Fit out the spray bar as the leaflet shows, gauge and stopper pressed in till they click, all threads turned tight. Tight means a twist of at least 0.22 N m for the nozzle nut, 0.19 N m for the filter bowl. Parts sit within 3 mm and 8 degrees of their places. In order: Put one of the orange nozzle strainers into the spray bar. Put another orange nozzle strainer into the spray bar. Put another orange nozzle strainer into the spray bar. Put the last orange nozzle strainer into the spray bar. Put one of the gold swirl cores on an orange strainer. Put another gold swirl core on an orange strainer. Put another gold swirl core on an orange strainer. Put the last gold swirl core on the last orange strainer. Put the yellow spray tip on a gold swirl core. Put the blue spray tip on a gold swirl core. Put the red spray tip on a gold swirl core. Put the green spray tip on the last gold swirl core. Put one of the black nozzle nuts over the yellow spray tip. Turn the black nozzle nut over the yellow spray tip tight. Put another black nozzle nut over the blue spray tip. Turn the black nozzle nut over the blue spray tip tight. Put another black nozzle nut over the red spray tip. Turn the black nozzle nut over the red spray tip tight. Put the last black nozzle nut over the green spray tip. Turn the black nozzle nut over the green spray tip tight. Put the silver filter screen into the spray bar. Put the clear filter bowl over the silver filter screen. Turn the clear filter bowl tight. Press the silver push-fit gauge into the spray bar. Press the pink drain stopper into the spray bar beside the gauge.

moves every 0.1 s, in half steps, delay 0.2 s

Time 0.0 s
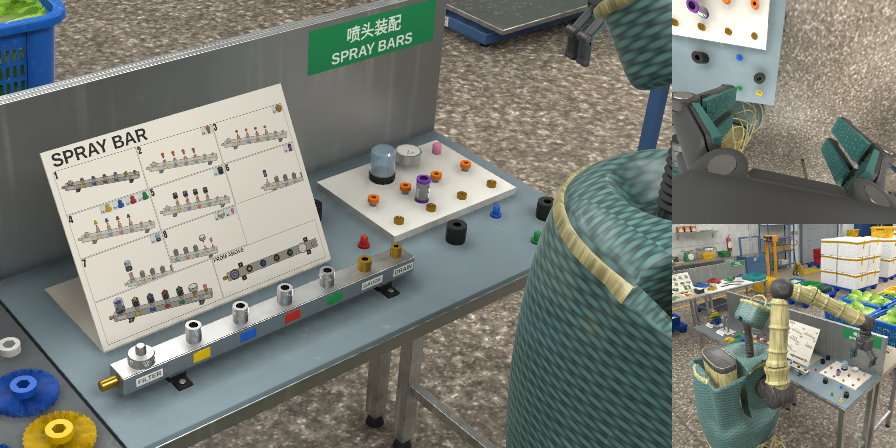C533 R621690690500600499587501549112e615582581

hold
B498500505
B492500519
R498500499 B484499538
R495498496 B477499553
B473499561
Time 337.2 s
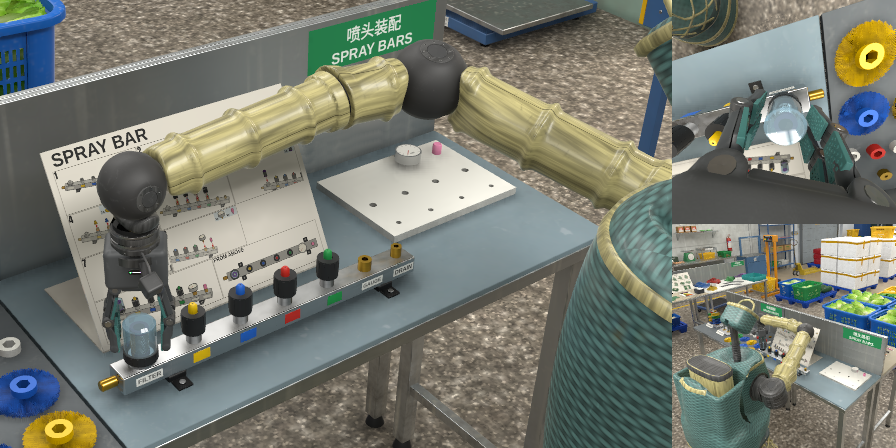C533 R443740555500600500402500478054e541675625

R500500500500394500500e496524504
R500500500501394501500
R501500499500402500500e497516503
R501500499500432500500
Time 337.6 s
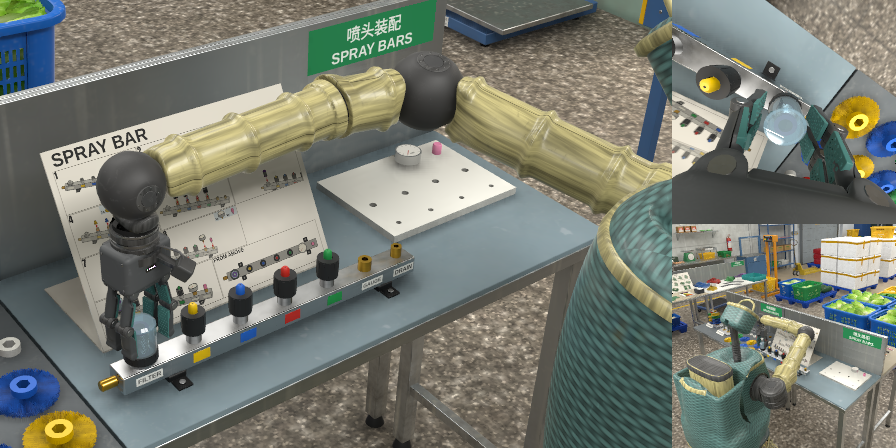C533 R443740555500600500446500416054e540680626

R500502500500464500500
R500500500500486500500
hold
hold
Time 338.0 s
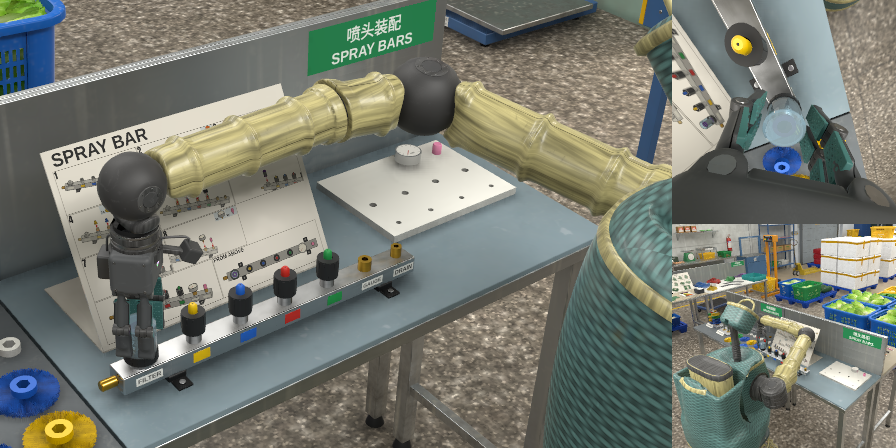C533 R443740555500600500495500400054e540682627

R500500500500500500484
hold
hold
hold
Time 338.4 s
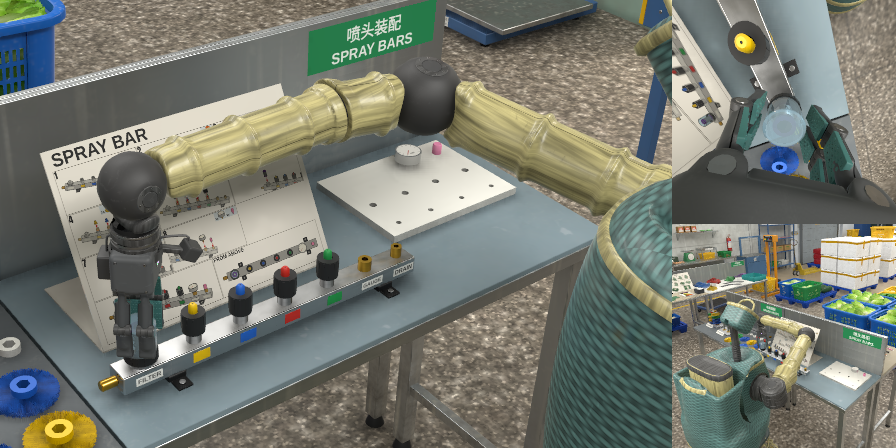C533 R443740555500600500497500400054e540682627

R500500500500508500500
R500500500500530500493e499500499
R500500500500556500504
R500500500500582500500e501486496
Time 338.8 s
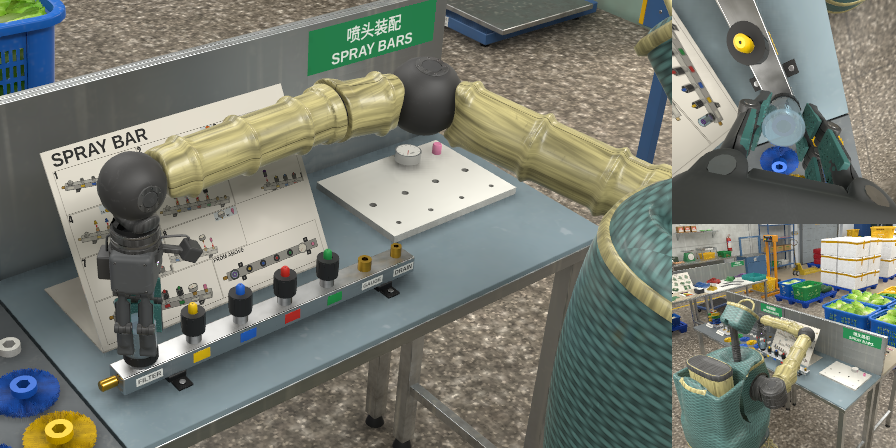C533 R443740555500600499495499400042e540682627

R500500500500598500500e501486496
R501500501500604500500e503482497
R500500503500606500500e503480497
R500500503500606500500e503482497
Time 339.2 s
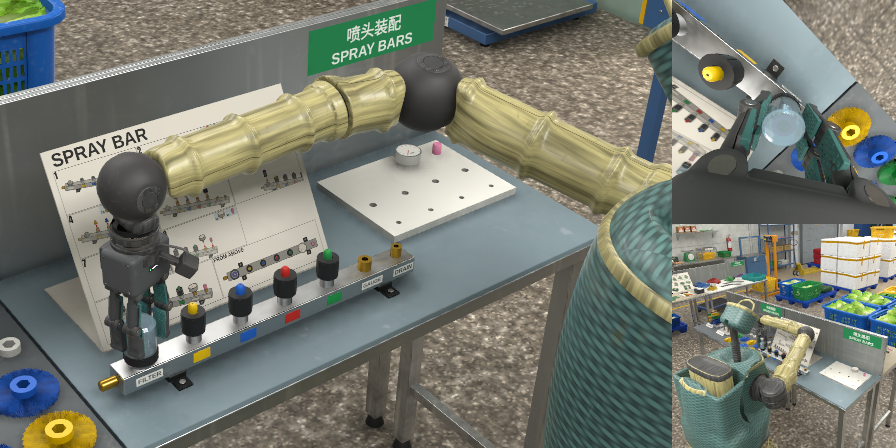C533 R443740555500600500443500418042e540679626

R501500501500604500500e504478496
R501500501500604500500e504478496
R501500501500606500500e504478496
R503500503500606500500e504478496
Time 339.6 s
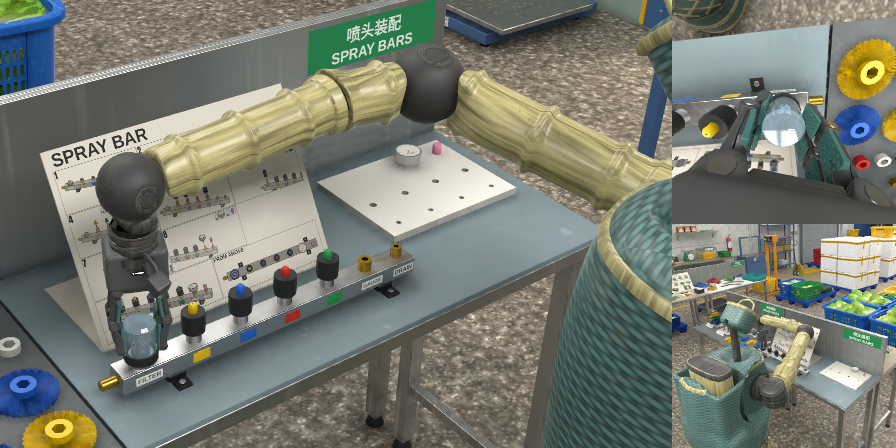C533 R443740555500600500402500482042e540675625

R503498503501606501500
R503498503501606501500e505470491
R503498503501606501500
R503498503500606500500e504472490
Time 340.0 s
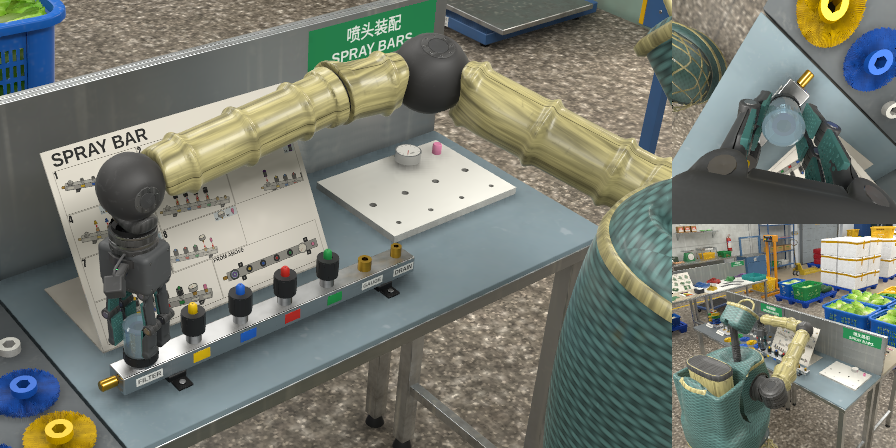C533 R443740555500600499418500557042e541670624

R504498501500604500500
R504498501500604500500e503470487
R504498501500606500500
R503498500500606500500e505468483
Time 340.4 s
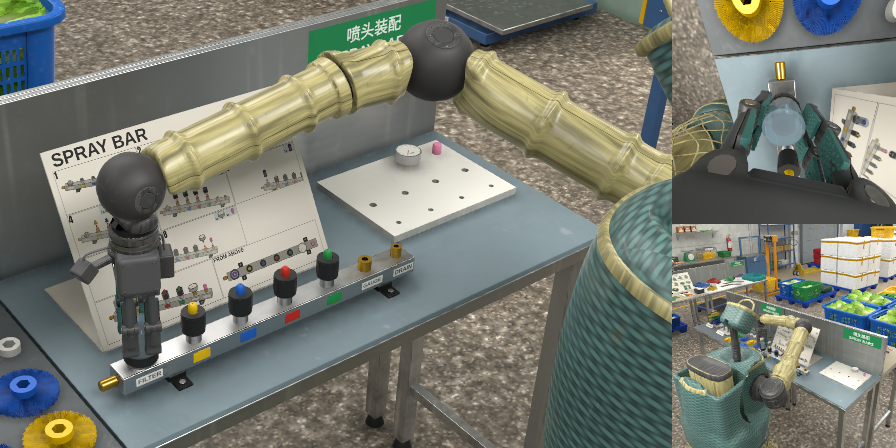C533 R443740555500600499481500598042e542664621

R503498500500608500500
R503498500500610500500e504466480
R503498500500610500500
R501498501500610500500e507462474
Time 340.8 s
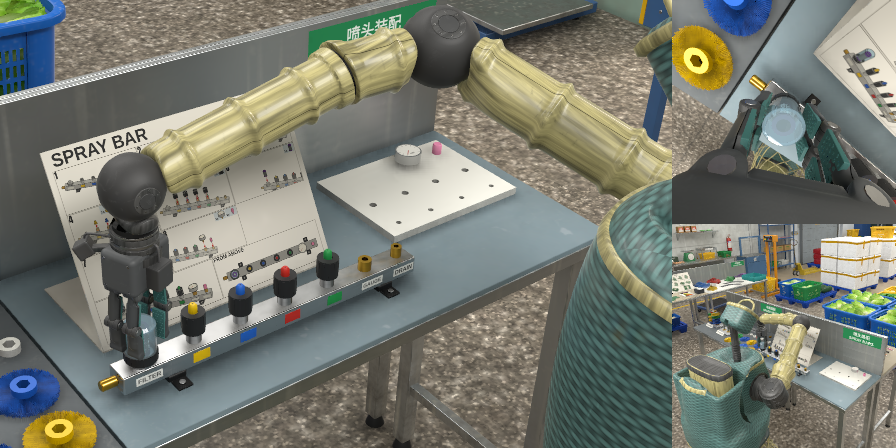C533 R443741555500600500557500582042e543657617

R501498501500612500500
R501498501499614501500e508460470
R501498501500618500490
R501498501499602501495e507464468
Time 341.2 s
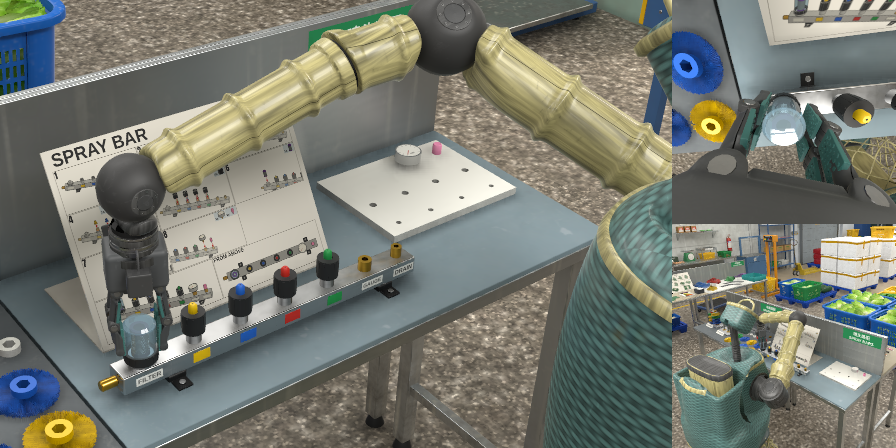C533 R443741555500600500599500517044e544649612

R501496501499568501500
R503496503500538500491
hold
hold
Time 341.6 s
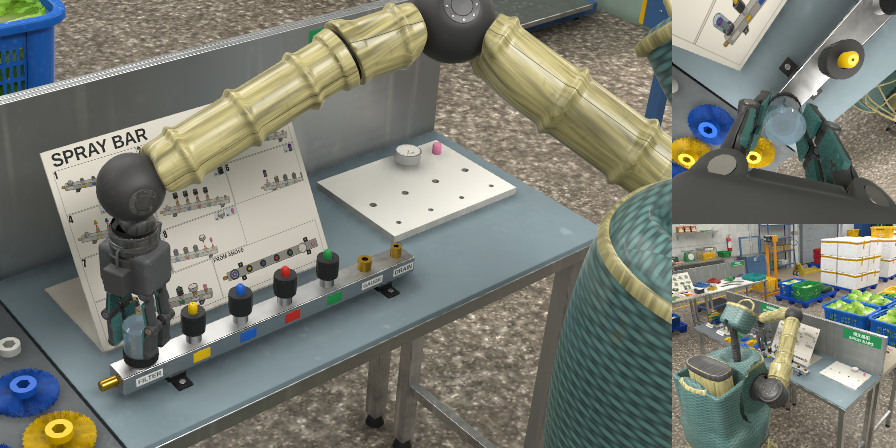C533 R443741555500600499587500451043e545643606

hold
R501498501500502500504
hold
hold
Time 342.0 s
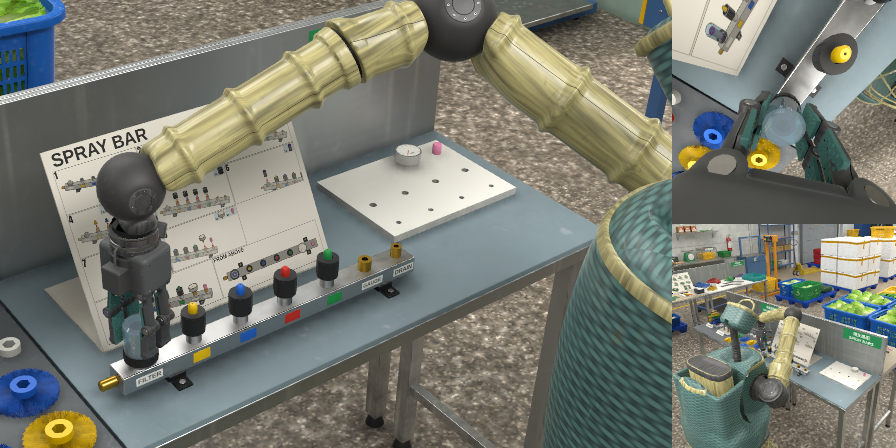C533 R443741555500600500584500446042e545642605

R501498501500516500500
R501498501500528500500e502490491
R501498501501522501500
hold
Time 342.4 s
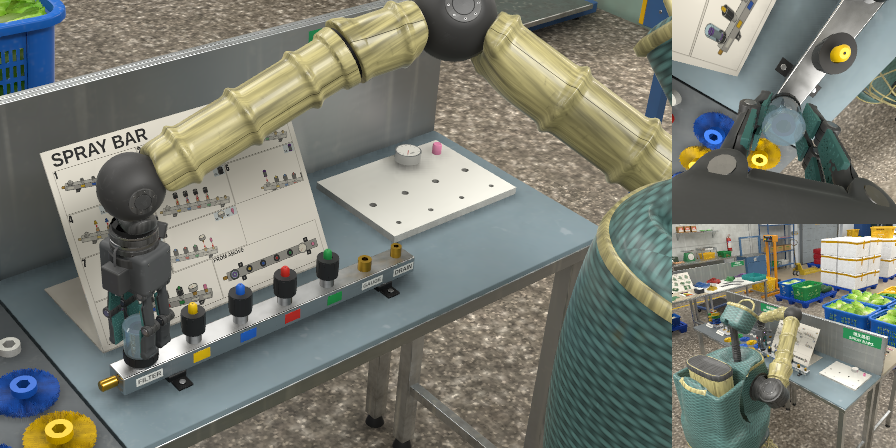C533 R443741555500600499582499443042e545641604

hold
R501498501500506500524
hold
R501498501501504501500
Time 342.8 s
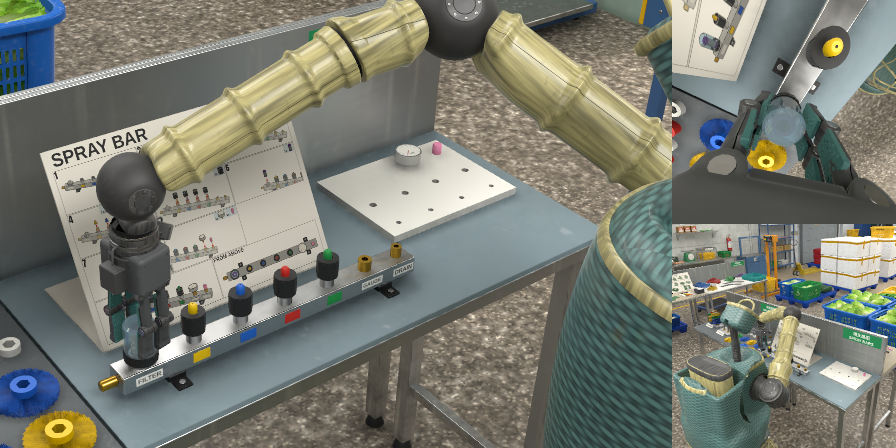C533 R443741555500600500577500437042e545641604

hold
R500498497
R500490500
R500478500
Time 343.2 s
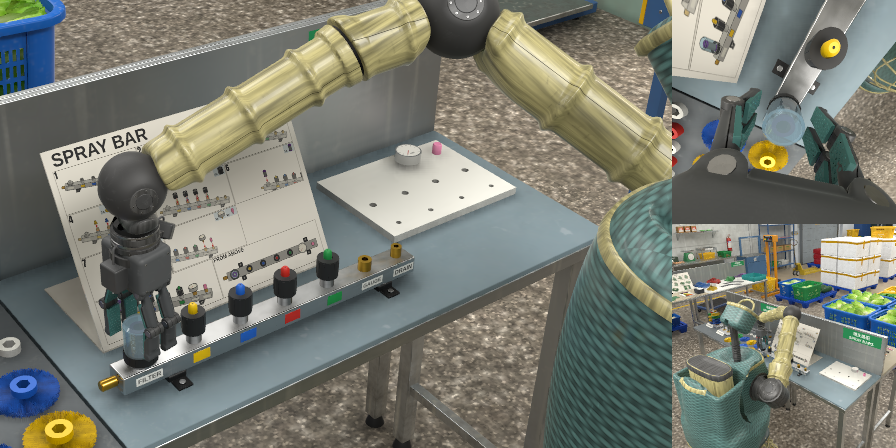C533 R443740555500600500576500435066e545640603

R501456499e509488502
R504440501500500500503e514480505
R515440516500494500503e525472517
R530450532500488500500e535470533
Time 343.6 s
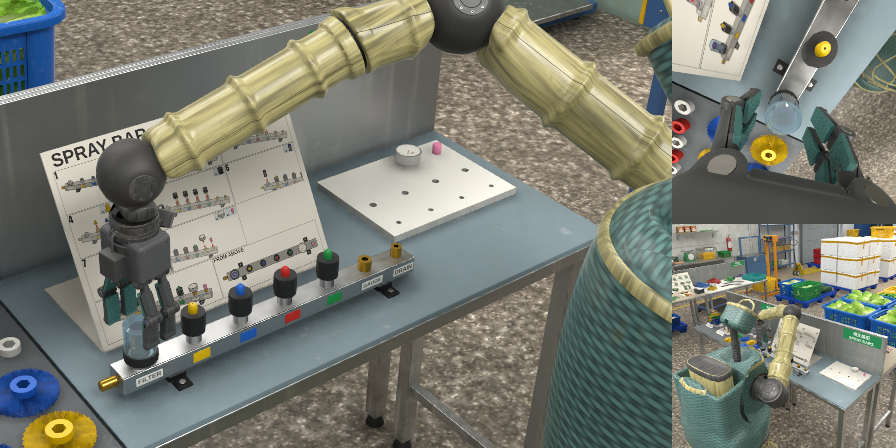C533 R443734555500600500576500435067e546638603

R550470555499484499500e546472557
R564486573499480499500e558474573
R573498581500480500500e563478580
R574506579501480499500e563484580
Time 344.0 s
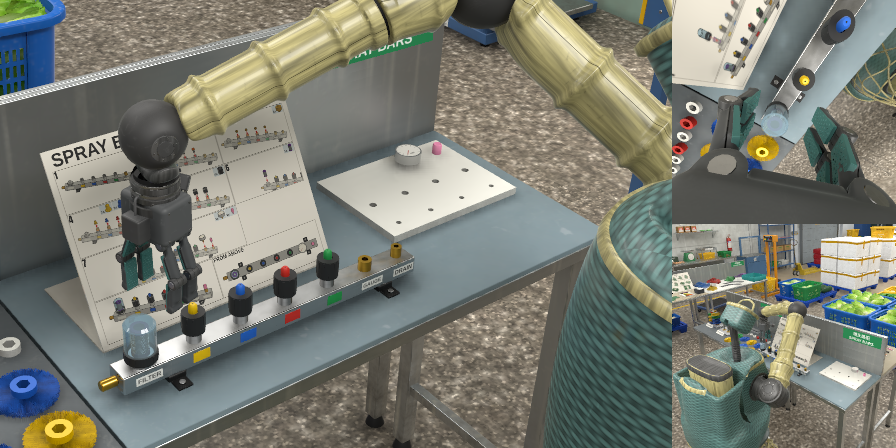C533 R451725564500600500582500443069e554632610

R573508578501480499500e563490577
R571510579500480497500e565494574
R573510581500478497500e568498574
R574508579501478499500e571500571
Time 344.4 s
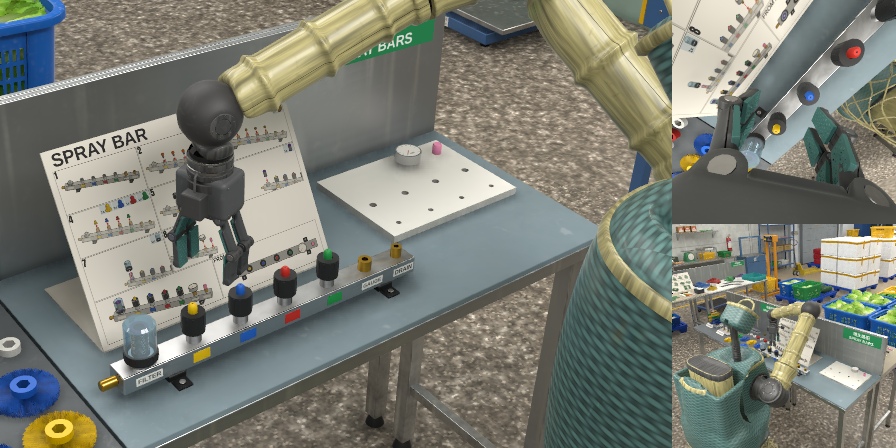C533 R467726581499600500590501456069e568628627

R574510579501478499500e572502569
R573510578501478499500e575506566
R571510579499478499500e576508565
R571510579499478499500e579512562
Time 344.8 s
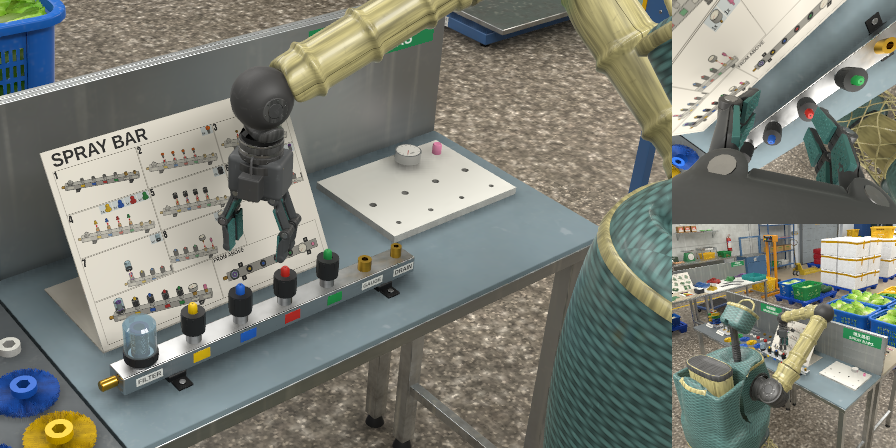C533 R483728598499600500596501471069e584628643

R573508581501478499500e581514559
R574508579501480499500e583516555
R570508581501480499500e584518553
R569508582501478499500e582522549
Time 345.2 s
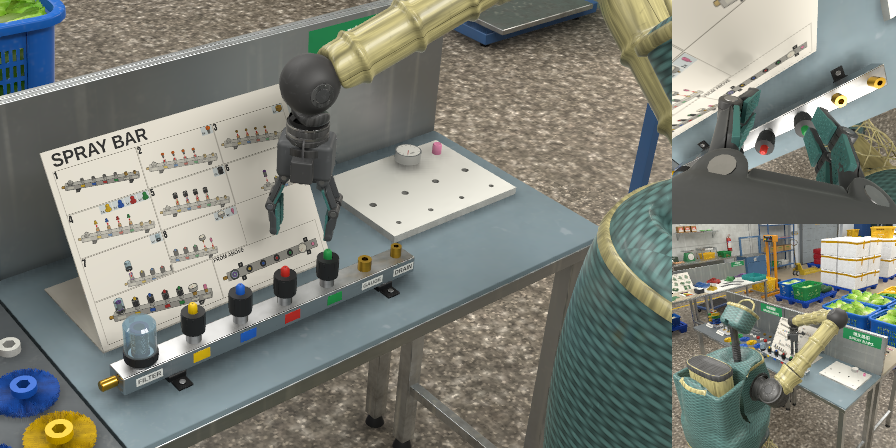C533 R499730615499600500599501488069e601630657

R565510584501478499500e582526546
R561510588501478499500e580530542
R555510592501478499500e577532539
R551508593501478499500e574532534
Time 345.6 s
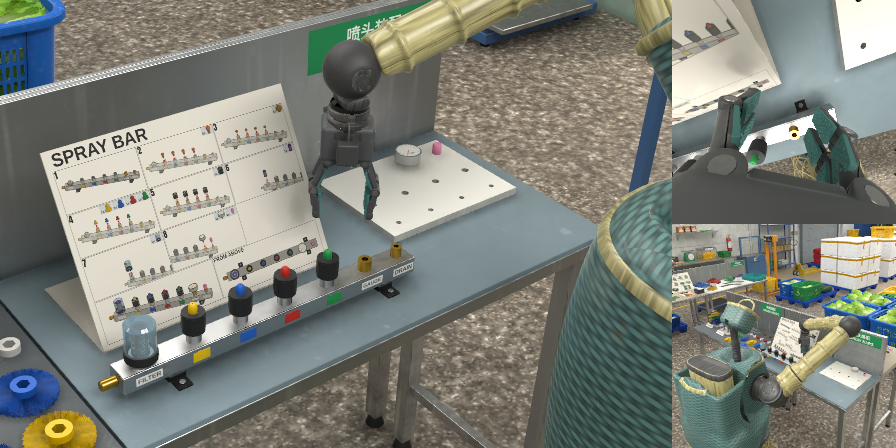C533 R514732633499600500600501504069e620635668

R548508593500478497500e568534531
R544510598501478499500e564534527
R539510601501478499500e559534523
R534510600500478500500e552534520
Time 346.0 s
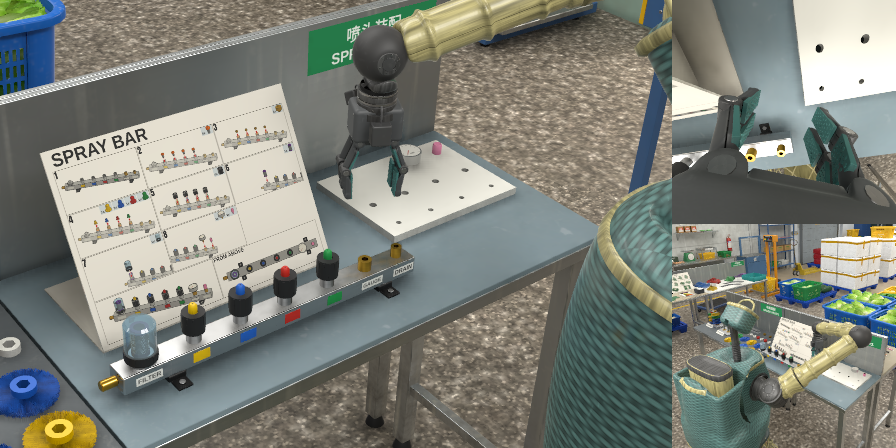C533 R525734653500600499598500521069e637643676

R532510600501478499500e545534519
R530508602501478499500e539532516
R529508603501478499500e536530513
R529510603503480500500e532528512
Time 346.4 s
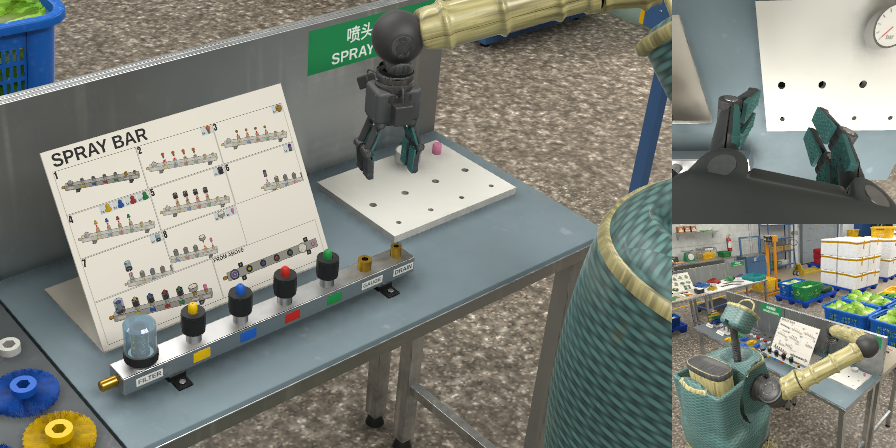C533 R533737675500600499593500537069e648650680

R529510603503482500500e528528511
R529510600501482501500e523526510
R527512596500482500500e519526509
R524516585501484499500e512524508
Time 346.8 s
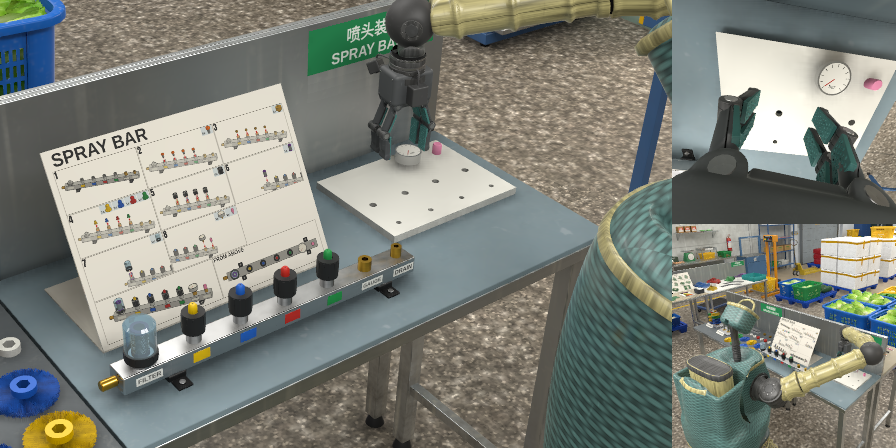C533 R539739697500600499586500550069e656657683

R517518563503484500500
R510516541503486500500
R504512517
R500508503
